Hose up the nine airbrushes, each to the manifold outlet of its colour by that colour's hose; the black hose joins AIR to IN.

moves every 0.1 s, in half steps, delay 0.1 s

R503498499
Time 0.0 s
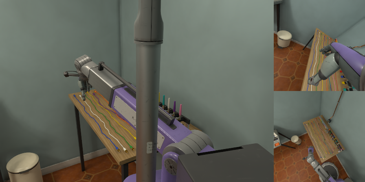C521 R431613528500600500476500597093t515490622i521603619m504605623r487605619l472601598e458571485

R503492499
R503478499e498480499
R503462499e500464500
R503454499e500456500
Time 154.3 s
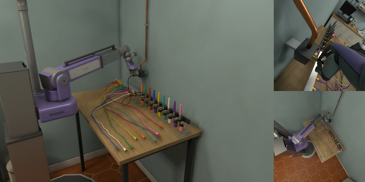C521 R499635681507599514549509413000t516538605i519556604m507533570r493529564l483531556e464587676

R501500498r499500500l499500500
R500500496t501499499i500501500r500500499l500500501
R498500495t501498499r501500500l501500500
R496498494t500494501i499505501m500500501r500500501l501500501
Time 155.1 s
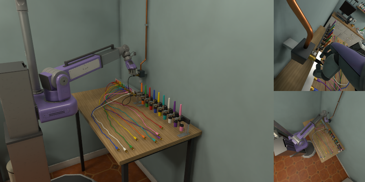C521 R497633679507599514548509413007t517528605i518567605m507534577r492529570l483530562e462585675

R490464410501514503500m500501503r500501506
R496482383499522502500i500499500m499501503l500501506
R505500369499528502500r499501502
R509514364499532502500m500501503l500501502
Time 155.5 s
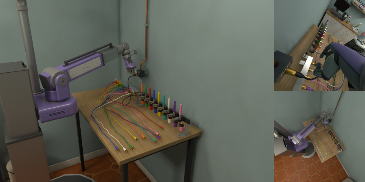C521 R497628660508599514538510408006t517530604i518566605m506535582r492531577l482532569e462580661

R512522363499534504500m500501503
R513528366499538504500m500501503
R515530366499540504500
R514532368499542504500m500501502
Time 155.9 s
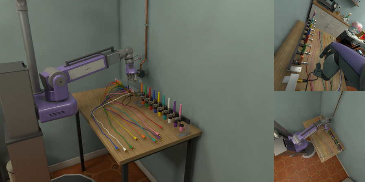C521 R500633633509599512514511402006t517530604i518566605m506536585r491532578l482532570e468584641

R515534366499542504500
R516536369499544504500
R517538372499546504500m500500501
R517540372500546504500
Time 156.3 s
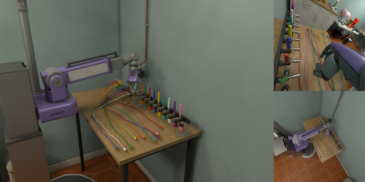C521 R503640607509599510484511402006t517530604i518566605m506537586r491532578l482532570e476589621

R518538370501546503500
R517540372501544503500
R517540372499544504500
R517544374500542504500
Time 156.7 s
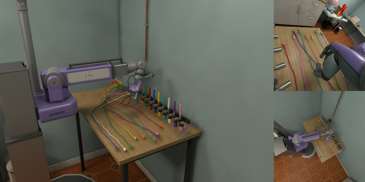C521 R507648581510599508454512412006t517530604i518566605m506536587r491532578l482532570e486595599

R517544372500542504500
R519546372501540503500
R519548372499538502500
R518552374499536502500
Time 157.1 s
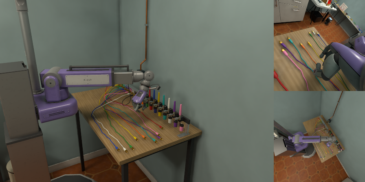C521 R511657556509599507431511429006t517530604i518566605m506536587r491532578l482532570e497603576

R519556379501532503500
R518564387501528503500
R516566403499522502500
R512562436499514502500
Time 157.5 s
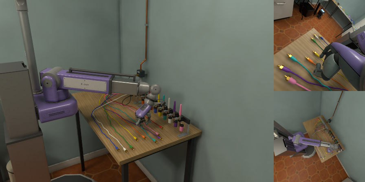C521 R515669532508599506417511446006t517530604i518566605m506536587r491532578l482532570e506613553

R508552467500508500500
R504528489
hold
hold
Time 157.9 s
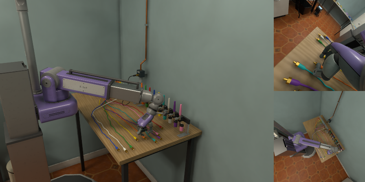C521 R517678526508599506414510450006t517530604i518566605m506536587r491532578l482532570e510622544

R499498502
hold
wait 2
R499500504
hold
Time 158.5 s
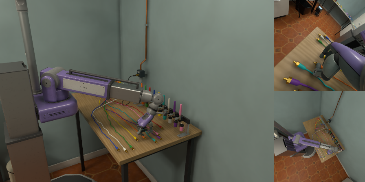C521 R517678526508599506414510450006t517530604i518566605m506536587r491532578l482532570e510622544

hold
hold
R492498510497498501500
R486498518496498505500
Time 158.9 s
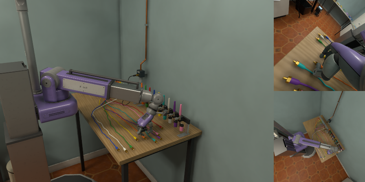C521 R517678526508599506414510450006t517530604i518566605m506536587r491532578l482532570e510622544

R484496524495498507500
R486496520496498505500
R491498512497500503500
hold
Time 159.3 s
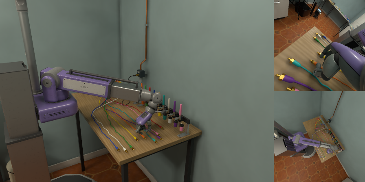C521 R514678530505600503415506448006t517530604i518566605m506536587r491532578l482532570e509622549

hold
hold
R497514501502498501500
R499528504502496501500
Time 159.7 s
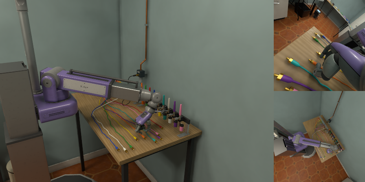C521 R514678530505600502414505449006t517530604i518566605m506536587r491532578l482532570e509623550

R499534504
R499530502500498500500
R500524500
R500520500
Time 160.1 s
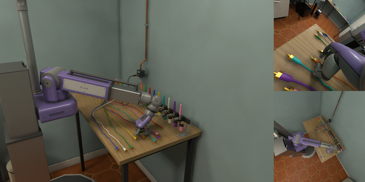C521 R514684531504600503415505447006t517530604i518566605m506536587r491532578l482532570e509628550

R500512500
R499506502
hold
hold
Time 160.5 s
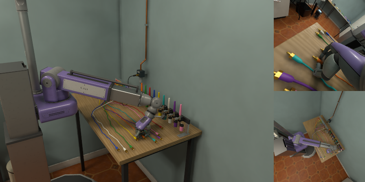C521 R514686531504600503415505447006t517530604i518565604m506536587r491532578l482532570e509630550

R502504501t501502500i500499501
R503504499t500505500i500496501
R503506499
R503506497i500496500
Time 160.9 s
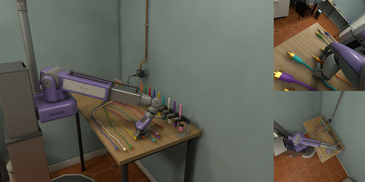C521 R514686531504600503415505447004t517531604i518564604m506536587r491532578l482532570e509630550

Rt500503499i500496500
R503506497i501496500
Rt501503499
Rt502509495i502492496m500499498r500499498l501500499
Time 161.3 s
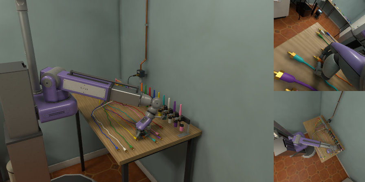C521 R514687531504600503415505447000t517534604i519558603m506536587r491532578l482532570e509630550

Rt503519488i503484489m500498496r500499496l501499496
Rt505526481i505478481m500498496
Rm500498496r500499496l502499496
Rt505525482m500498496r500499496l502500496
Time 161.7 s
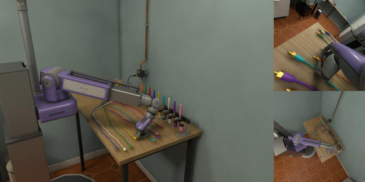C521 R514687530504600503415505447000t517536603i520556602m507535584r491531576l482531567e509631550

Rm500498496r500499496l502500496
Rm500499496r500499496l501499496
Rt504525481i505478482m500499496r500499496l500499496
R498490499m500499496r500499496
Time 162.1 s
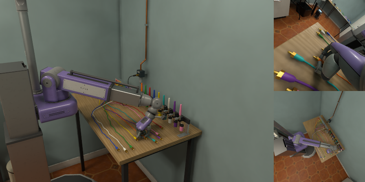C521 R514687531504600503415505447000t517537603i520556602m507533579r491530572l484531562e510630550

R498466499m500499496r500499496l500500498
R495436502500496500500t505525479m500499496r500500496l500501498
R491408512501490498500m500500497r500500496
R486396535501480498500
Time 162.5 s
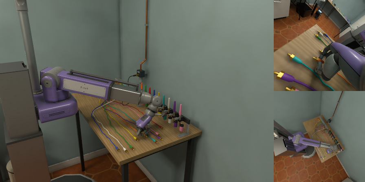C521 R514681531504600503416505446000t515537604i520556603m507532574r491529568l483530558e509625550

R481398566501470498500i505478481m500501498r500500496
R476408591501460498500
R472420605501454498500m500501498l501500500
R472434611501450498500
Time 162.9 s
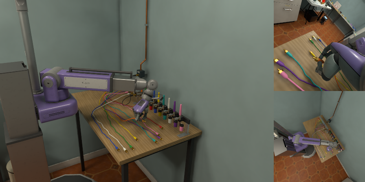C521 R511661542505600505428507431000t515538604i520556603m507532571r492529565l483531557e500608562

R472444616503446499500
R471456620503444499500
R470470621503444497500
R470482623503444497500
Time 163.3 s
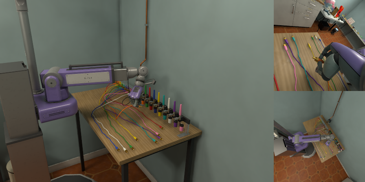C521 R505649565504600507458508410000t515538604i520556603m507533570r492529564l483531556e486598584

R471492626505444498500
R471504626504444500500
R471514626504446500500
R473522625504448500500
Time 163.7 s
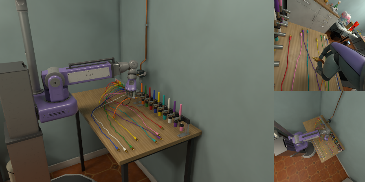C521 R498647590502600510496510401000t515538604i520556603m507533570r492529564l483531556e471596604

R473530625504452500500
R479536622504458500500
R488542615504464501500
R502542595504474501500
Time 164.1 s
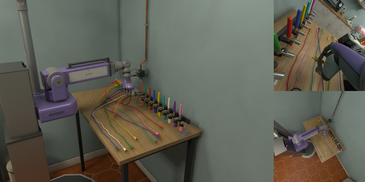C521 R492653616499599511529511405000t515538604i520556603m507533570r492529564l483531556e460600621

R515536566504484501500
R519524535
R510510513
R502502501
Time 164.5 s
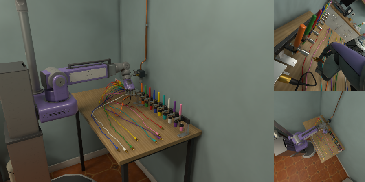C521 R494660631497599512541512410000t515538604i520556603m507533570r492529564l483531556e461606632

hold
hold
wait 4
R503500497501506498500
R507500498501512498500
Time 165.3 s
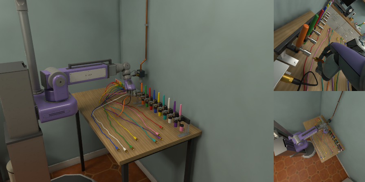C521 R494660631497599512541513410000t515538604i520556603m507533570r492529564l483531556e461606632

R509500499500516500500
R508500501500514500500
R508500501
R506500500502504501500
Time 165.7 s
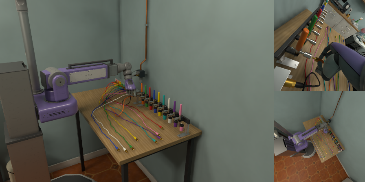C521 R496661631498599513532513406000t515538604i520556603m507533570r492529564l483531556e464606634

R506500500
R507498503
R507498503
R507498503
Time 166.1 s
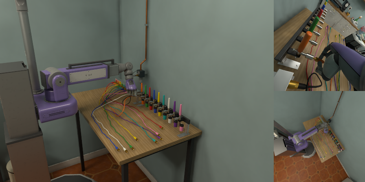C521 R497661632498599514531513406000t515538604i520556603m507533570r492529564l483531556e466607634

Rt507524480i506477480
hold
hold
R509500504
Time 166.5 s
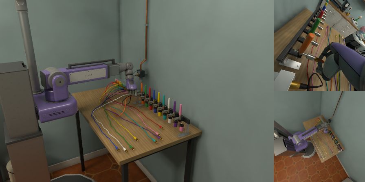C521 R498661632498599514531513406000t514538604i519557603m507533570r492529564l483531556e467606635

R515500510
R518500514
R520500514
R522502515
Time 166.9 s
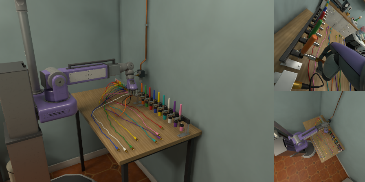C521 R499660633498599513530513406000t513538604i519557603m507533570r492529564l483531556e468607636

R523502518
hold
hold
hold
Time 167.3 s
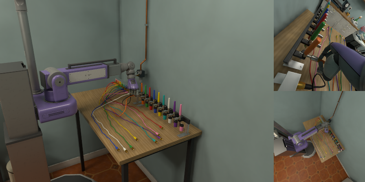C521 R501660634498599514530513406000t511539604i519557604m507533570r492529564l483531556e470607637

R508502507
R503500503
R499500497
R493500495
hold
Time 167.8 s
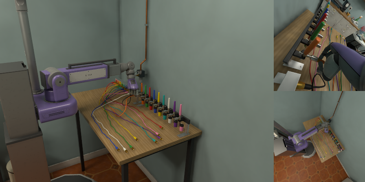C521 R500660634499599514530514406000t512539604i519557603m507533570r492529564l483531556e469606637

R497500497
R497500497
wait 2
Rt504514491i503487491r500500499
R499500497t499500500i499500500r500500499l501500500
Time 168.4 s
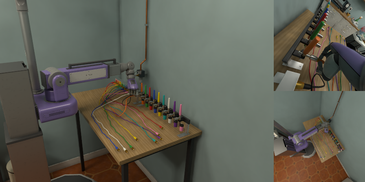C521 R500660634498599514531514406000t514539604i519557603m507533570r492529564l483531556e469606636

Rt500499500i500501500r499500500l499500500
R501500498r499500500l499500500
R499500497t501499499i500501500r500500499l500500501
R497500497t501499499r501500500l501500500
R495500496t501495501i499504501m500500501l501500501
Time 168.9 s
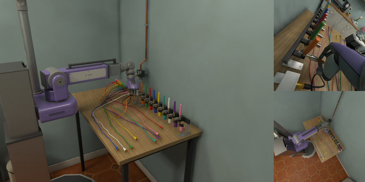C521 R500660634498599513531513406000t513537604i519559604m507533570r491529565l482531556e469606636

R494494493t502491501i499508501m500502505r500500505l501499505
R491476484t504492500i499508501m500501510r499502509l500500510
R490458470500502500500t503497499i499503500m500502512l499500507
R495448440500510500500t502501499r500502506
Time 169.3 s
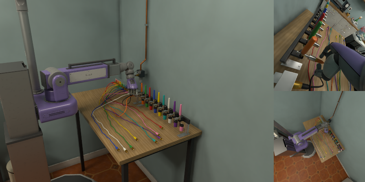C521 R499659633498599513531513406006t515529605i518566605m507534575r492529570l483530560e468605635

R502450411502520501500i500498500m500501503r500501503l500502506
R512468385504530501500m499501503r500501504l500502506
R520486370504536501500m499501503l500501505
R527500369502542501500
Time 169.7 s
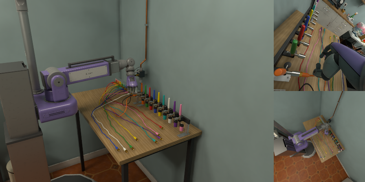C521 R499650617499599515519515403006t517530604i518566605m507535583r492531577l482532568e470597622

R530508368502546501500m500501502l500500502
R530514368503548499500
R531518370504548500500
R531520370504550500500
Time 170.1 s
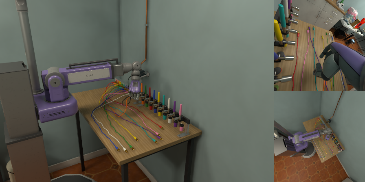C521 R506651590504598518489518402006t517530604i518566605m506536586r491532579l482532570e480598601

R532522373504552500500
R531524375503552499500
R533528376503552499500
R533530376503550499500
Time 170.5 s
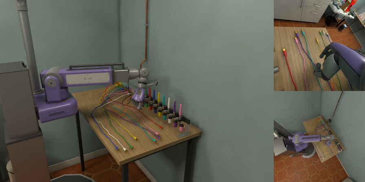C521 R513655565511598519455522413006t517530604i518565605m506536586r491532579l482532570e492601578

R534532374503548497500
R533536376501542496500
R534542378501540498500
R535552391501534498500
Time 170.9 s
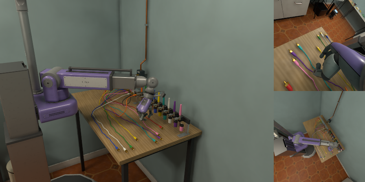C521 R521662540518597517430525433006t517530604i518565605m506536586r491532579l482532570e503606554

R535558409501528498500
R527556442499518497500
R517548472
R508528495498502499500
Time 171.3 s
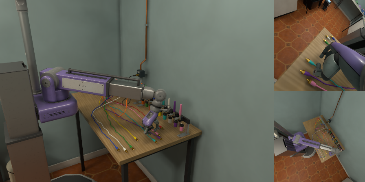C521 R528673521522597514418526449006t517530604i518565605m506536586r491532579l482532570e513615537

hold
hold
hold
hold
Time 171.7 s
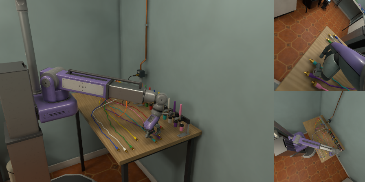C521 R529677520522597513418526450006t517530604i518565605m506536586r491532579l482532570e515619536

hold
R497498501
hold
R499498502
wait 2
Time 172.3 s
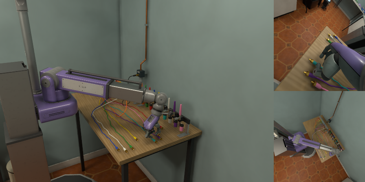C521 R529677521522597513418526449006t517530604i518565605m506536586r491532579l482532570e514619536

hold
R497514503499502504500
R498530506496504509500
R500536506497504507500
R502532505
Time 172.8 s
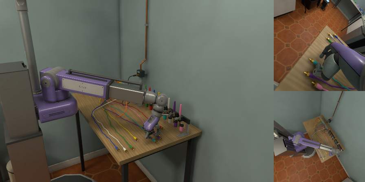C521 R529679521521597513417524450006t517530604i518565605m506536586r491532579l482532570e516621537

R503524503
R503518503
R501512503
hold
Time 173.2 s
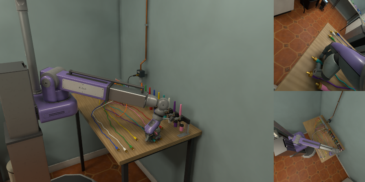C521 R529685522518598511415522451006t517530604i518565605m506536586r491532579l482532570e517626538

R502504501500500500500
R502504501
Ri499502502
hold
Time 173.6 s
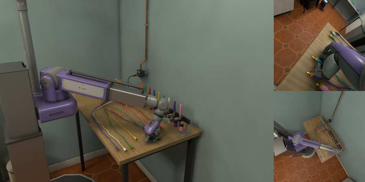C521 R529686522518598511415521451005t517530604i518564603m506536586r491532579l482532570e518627538

hold
R502504501t500503500i500498501
R503506499t500505500i500497501
Ri500497501
R503506499t500504500i500497501
R503506499i500497501
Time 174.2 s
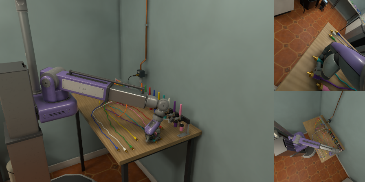C521 R529686521518598511415521451000t517534604i519560603m506536586r491532579l482532570e518627538

R503506497t501498500i500501502
Rt501508495i501493497m500499499r500499497l501500499
Rt503518488i503485490m500498496r500499496l501499497
Rt504525483i505480484l502499496
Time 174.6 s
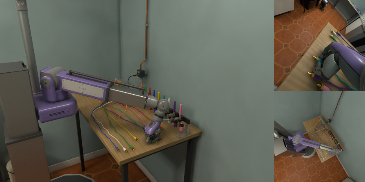C521 R530687521518598511415521451000t517535603i519556602m506536586r491531578l482532570e518628537

Rt504523485m500498496r500499496l502499496
Rt504525483i505479484m500498496r500499496l502500496
Rm500499496r500499496l501499496
Ri505479483m500499496r500499496l501499496
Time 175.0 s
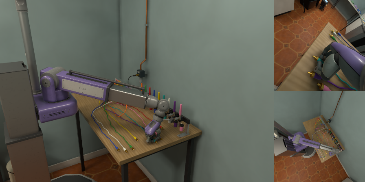C521 R530687521518598511415521451000t517537603i519556602m506533580r492530573l484531564e518628537

Rm500499496r500499496l500499496
Rt504524481m500499496r500499496
R498494499i505479482m501499496r500499496
R494470498m501499496r500499496l501501499
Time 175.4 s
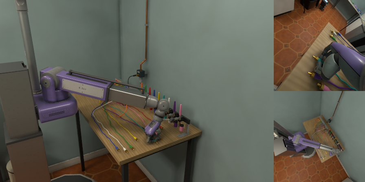C521 R530686521518598511415521451000t517537603i519556602m506532576r492529569l483530560e518627537

R489436496500494500500
R484402498499482502500m500500497r500500496l500501499
R483388511497466501500
R486390531497450501500
